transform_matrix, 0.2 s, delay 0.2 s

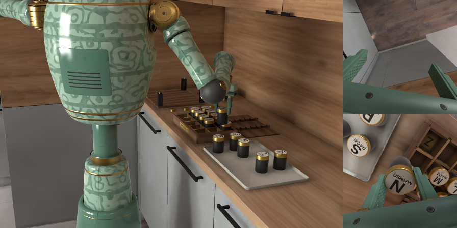R 245 -439 145, -1 -1 -100, 29 96 -2, 47. L 425 369 364, 0 0 -100, 0 100 0, 110. Base. Camera -1504 -577 674, 93 19 -30, 21 -98 1
right matrix: -0.958 0.287 -0.009 0.245 0.287 0.958 -0.015 -0.439 0.004 -0.017 -1.000 0.145; gripper: 0.047
left matrix: -1.000 -0.001 0.000 0.425 -0.001 1.000 0.001 0.369 0.000 0.001 -1.000 0.364; gripper: 0.110
base: 0.000 0.000 0.000

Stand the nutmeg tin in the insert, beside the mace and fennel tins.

right matrix: -0.965 0.264 0.000 0.278 0.264 0.965 -0.012 -0.400 -0.003 -0.012 -1.000 0.143; gripper: 0.041
left matrix: -1.000 -0.001 0.000 0.425 -0.001 1.000 0.000 0.369 0.000 0.000 -1.000 0.364
